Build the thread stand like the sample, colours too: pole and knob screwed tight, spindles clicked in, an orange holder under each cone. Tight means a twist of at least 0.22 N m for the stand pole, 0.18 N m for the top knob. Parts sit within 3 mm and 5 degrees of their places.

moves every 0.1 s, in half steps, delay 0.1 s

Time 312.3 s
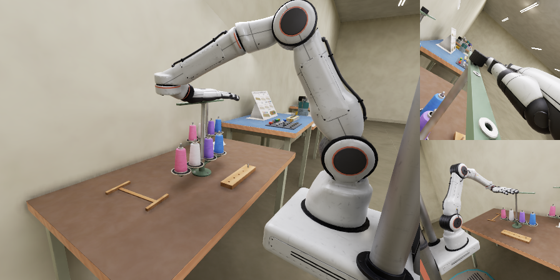C515 R505539484536586536562449560046t589644604i538704638m506718645r475706638l443674621e553462398

R543498577t491504501
R511498558t491503501
R481498535
R471498503t498501500
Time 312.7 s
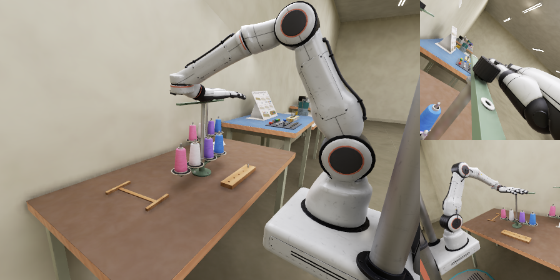C515 R513539500537586534561450561042t578648606i538704638m506718645r475706638l443674621e554463404

R469496483
R468494471t507498499
R470498467t504499500
R473500468
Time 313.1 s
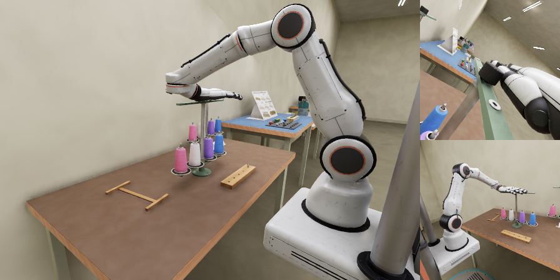C515 R508539497535587536562450560040t575649606i538704638m506718645r475706638l443674621e553464403

R473500468
R475500467
R473500465t503499500
R473500465t509497500
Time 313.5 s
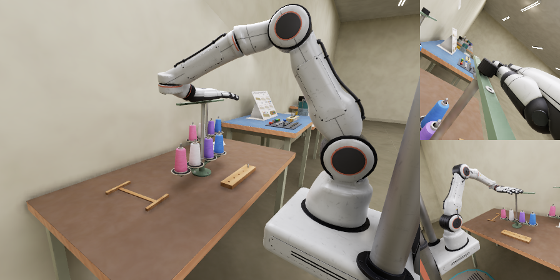C515 R503539489535586536563450559039t570650606i538704638m506718645r475706638l443674621e550465401

R479500466t510496500
R501500470t509497500
R527500476t511496500
R551498511t510496499
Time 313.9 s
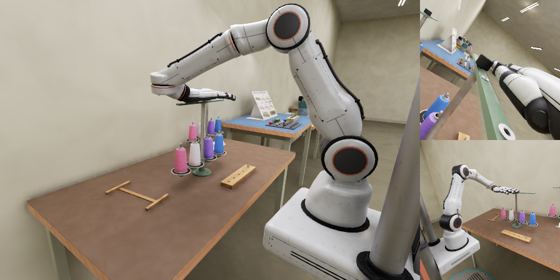C515 R501539483536586536562449559040t575649606i538704638m506718645r475706638l443674621e549464399

R562496552t502499500
R558498577t497501500
R542498578
R510498561
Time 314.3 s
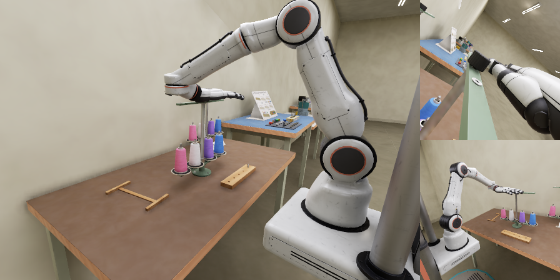C515 R513539495537586535561449561043t581647606i538704638m506718645r475706638l443674621e556462402

R479498534
R469498504
R469496483
R465494471t508498500
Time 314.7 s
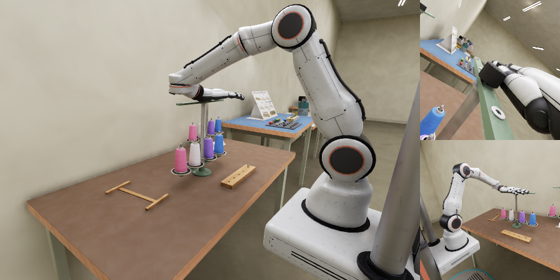C515 R512540500535587535562450560040t573650606i538704638m506718645r475706638l443674621e554463404

R464494466t509497500
R472498466
R475500467t500500499
R472500466t503499499
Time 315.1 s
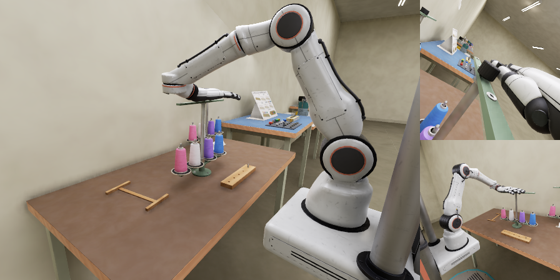C515 R506539494535587536563450560040t575649606i538704638m506718645r475706638l443674621e552464402

R473500468t509497499
R475500467t514495500
R477500467t517494500
R498498470t514495500
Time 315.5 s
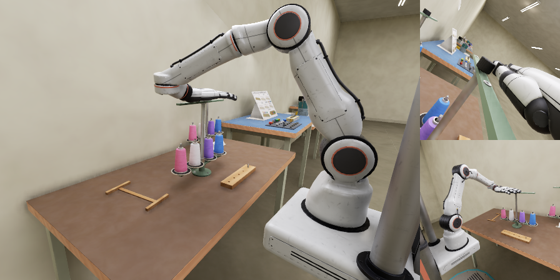C515 R501539487536586536563449559039t571650605i538704638m506718645r475706638l443674621e549465400

R522498472t516494499
R524500481t513495499
Rt502499500
Rt497501500
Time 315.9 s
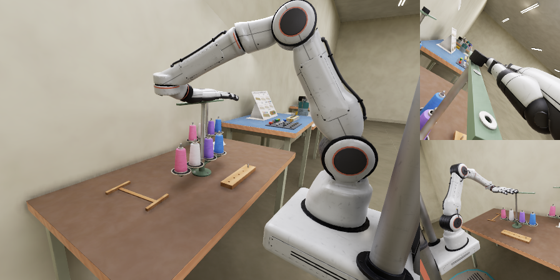C515 R503539481537586536561449560045t587644605i538704638m506718645r475706638l443674621e552463398

Rt492503501
R507498503
R529496528t495502500
R554496560
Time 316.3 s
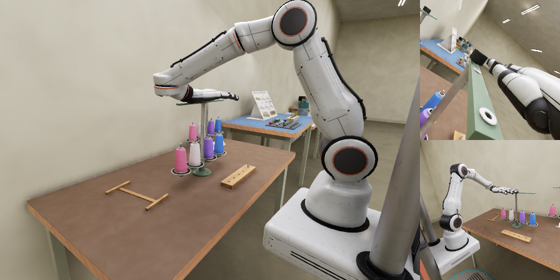C515 R504539482537586535561449561042t580647606i538704638m506718645r475706638l443674621e553462398

R556498578
R541498576
R510498561
R481498535
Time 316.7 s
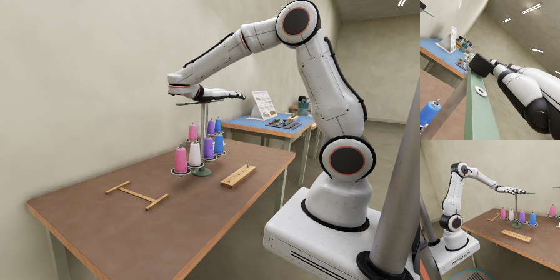C515 R514539498537586534561449561042t579648605i538704638m506718645r475706638l443674621e555463403

R469500504
R469498483
R466496472t508497500
R467494469t509497500
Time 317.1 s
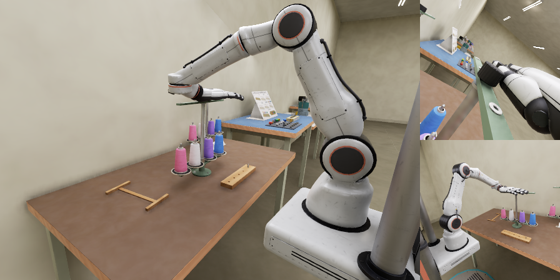C515 R510540498534587536563450560040t573649606i538704638m506718645r475706638l443674621e553463403

R471498469t509497500
R471498469t510496499
R472500466t508497499
R472500466t512496499
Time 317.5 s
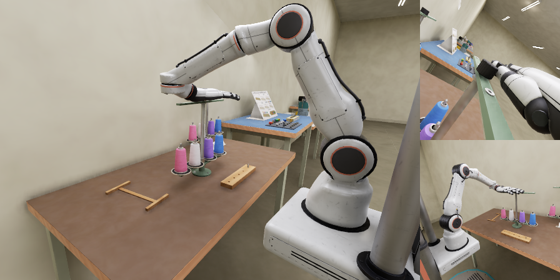C515 R505539492535587536563450559040t572650606i538704638m506718645r475706638l443674621e552464402

R471500469t513496500
R477500470t513496499
R500500471t515495499
R526498477t513495499
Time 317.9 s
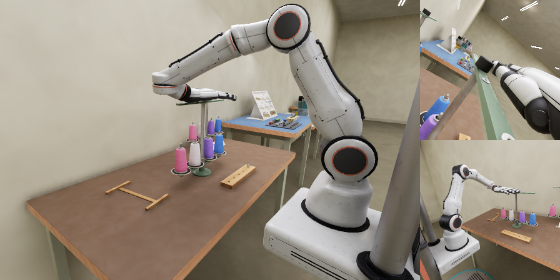C515 R500539484536586536563450559040t575649606i538704638m506718645r475706638l443674621e550464399

R547498511t512495500
R562498552t502499500
R559498576t494502501
R543498577t492503501
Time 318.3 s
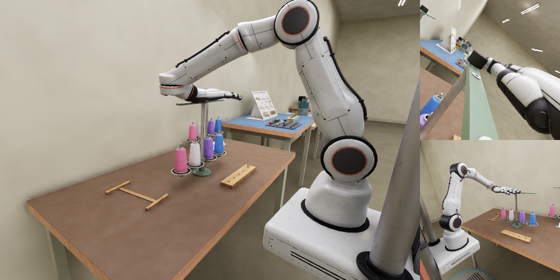C515 R511539490537586535561449561045t587645605i538704638m506718645r475706638l443674621e556462401

R509498559t494502501
R478498535t497501500
R469498504
R469498483
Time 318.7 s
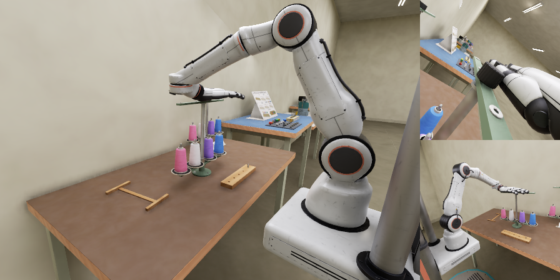C515 R512539500537586534562450560040t575649606i538704638m506718645r475706638l443674621e554463404

R466496472t508498499
R467496469t509497499
R473498468t509497499
R473498468
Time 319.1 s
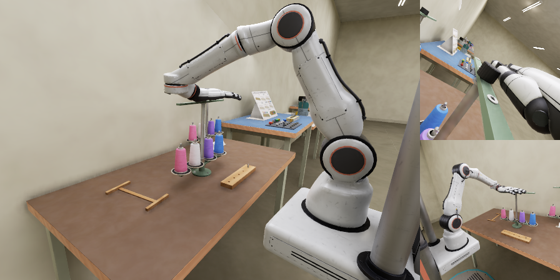C515 R507539495535587536563450560039t572650606i538704638m506718645r475706638l443674621e552464402

R471498469
R470498467t512496500
R470498467t513495500
R476498468t515495499
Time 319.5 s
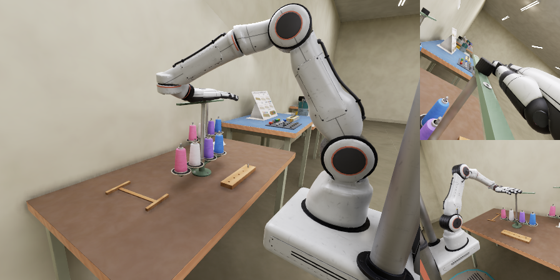C515 R502539487535586536563450559040t573649606i538704638m506718645r475706638l443674621e550465400

R498500470t516494499
R526500477t516494499
R548498513t513495499
R561498553t505498500
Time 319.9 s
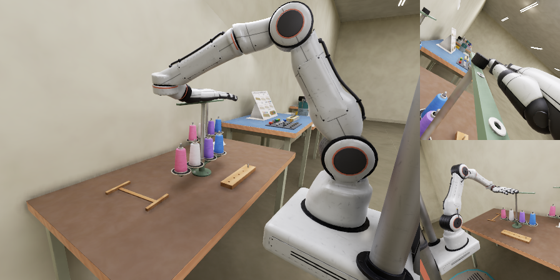C515 R504539483536586536562449560045t587644605i538704638m506718645r475706638l443674621e553462399

R559498576t493503500
R543498577t490504501
R509498559t491503501
R479498536
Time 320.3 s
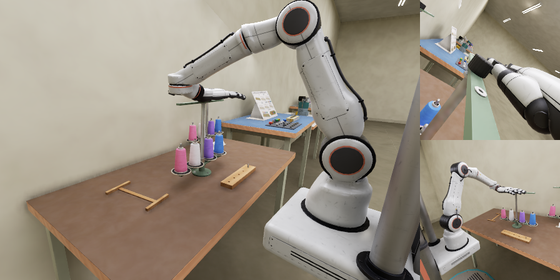C515 R514539497537586534561449561043t583646605i538704638m506718645r475706638l443674621e556462402

R469498504
R469496483t505499499
R466494472t507498499
R468498468t508498499
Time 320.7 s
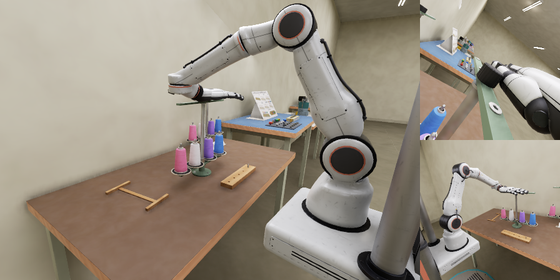C515 R509539498534587536562450560040t575649606i538704638m506718645r475706638l443674621e553464403

R473500468t508497499
R472498466t511496499
R470498467t512496500
R471498469t514495500
